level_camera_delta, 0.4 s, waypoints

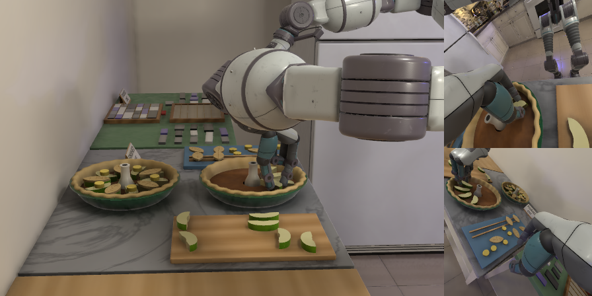R 130 369 1618, 0 100 0, -84 0 -54, 27, tips 21 25 153, 22 91 155, 9 55 93. L 122 458 1200, 1 100 0, -82 1 -57, 7, tips 21 -38 154, 24 -75 156, 9 -56 81. Camera 513, 0 30 95, 100 0 0

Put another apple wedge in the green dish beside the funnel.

R500500500500500500499t500500500i500500500m500500500 L499510499500500500493t501492498i502508498m500500500
